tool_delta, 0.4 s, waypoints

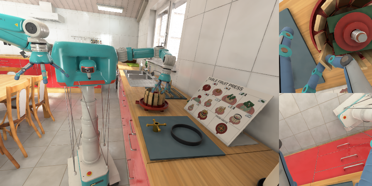R -432 170 597, 0 100 -1, 80 0 59, 126, tips 0 -95 108, 95 0 109, 0 95 109, -93 0 110. L 174 268 851, -12 99 -9, -51 1 86, 2, tips 0 9 122, 76 0 122, 0 -7 123, -76 0 122. Base. Camera 416, 3 32 95, 100 -8 0

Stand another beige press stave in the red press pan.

R499500500500499500500t500500500i500500500m500500500r498500498 L498500512500500500498t500485490i500500500m500523484r500500500 B500500500
